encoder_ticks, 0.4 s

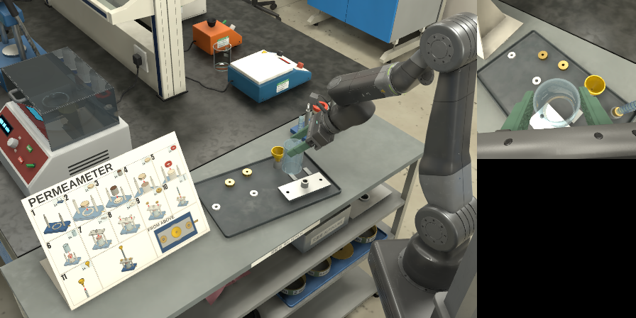R joints -34 23 104 61 31 93, 410 318 166, 20 67 -71, 96 -28 0, 59. Torso joints 478. Base. Camera -778 572 1140, 76 -6 -65, -7 -100 1
1662,2306,3227,2737,2401,3106,59,478,0,0,2048

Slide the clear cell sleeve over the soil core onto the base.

1790,2278,3204,2671,2426,3188,55,478,0,0,2048
